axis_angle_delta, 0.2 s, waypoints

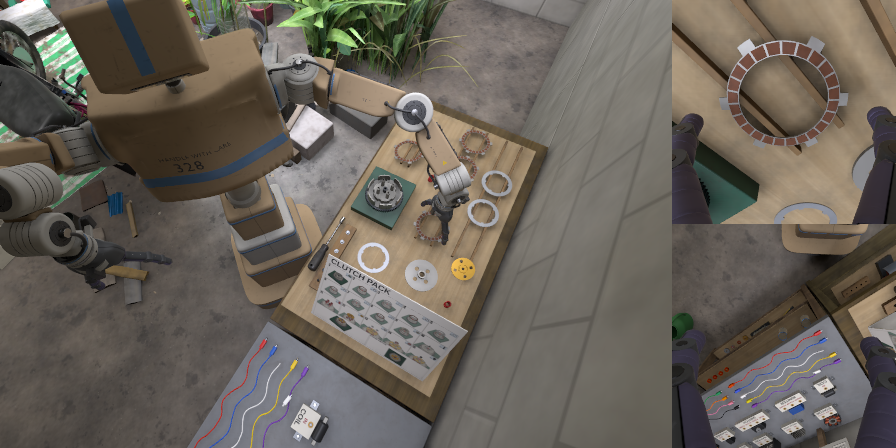R 340 -227 1274, 0 0 -100, 0 100 0, 126, tips 0 -74 146, 0 74 147. L 372 585 903, 0 0 -100, 100 -1 0, 126, tips 0 78 144, 0 -77 145. Base. Camera 678 147 1961, -37 11 -92, 36 93 -4

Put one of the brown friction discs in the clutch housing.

right position: 0.0 0.0 0.0; rotation: 0.06 -1.00 -0.06 0.1
left position: -0.1 0.1 -1.6; thumb: 0.0 0.0 0.0; index: 0.0 0.0 0.0
base: 0.0 0.0 0.0
